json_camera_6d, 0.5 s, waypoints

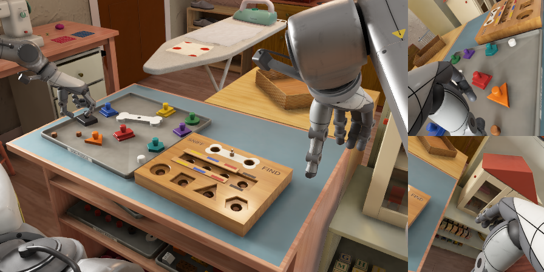R 199 27 594, -1 87 50, 71 -34 61, 104, tips 9 -10 133, 25 112 135, 7 113 135, -11 113 131. L -391 -63 1160, 5 86 51, -99 10 -8, 18, tips 16 -26 122, 17 -75 124, 7 -47 80, -11 -43 71. Camera 611, 1 -87 -50
{"right": {"position": [0.199, 0.027, 0.594], "rotation": [-0.702, -0.362, 0.614, 0.713, -0.344, 0.611], "gripper": 0.104, "thumb": [0.009, -0.010, 0.133], "index": [0.025, 0.112, 0.135], "middle": [0.007, 0.113, 0.135], "ring": [-0.011, 0.113, 0.131]}, "left": {"position": [-0.391, -0.063, 1.160], "rotation": [0.120, 0.498, -0.859, -0.992, 0.103, -0.078], "gripper": 0.018, "thumb": [0.016, -0.026, 0.122], "index": [0.017, -0.075, 0.124], "middle": [0.007, -0.047, 0.080], "ring": [-0.011, -0.043, 0.071]}}

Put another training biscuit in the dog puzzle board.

{"right": {"position": [0.200, 0.027, 0.595], "rotation": [-0.702, -0.362, 0.614, 0.712, -0.345, 0.611], "gripper": 0.104, "thumb": [0.009, -0.010, 0.133], "index": [0.025, 0.112, 0.135], "middle": [0.007, 0.113, 0.135], "ring": [-0.011, 0.113, 0.131]}, "left": {"position": [-0.407, -0.024, 1.189], "rotation": [0.106, 0.497, -0.861, -0.993, 0.092, -0.069], "gripper": 0.018, "thumb": [0.015, -0.026, 0.122], "index": [0.017, -0.075, 0.124], "middle": [0.007, -0.047, 0.079], "ring": [-0.011, -0.043, 0.071]}}
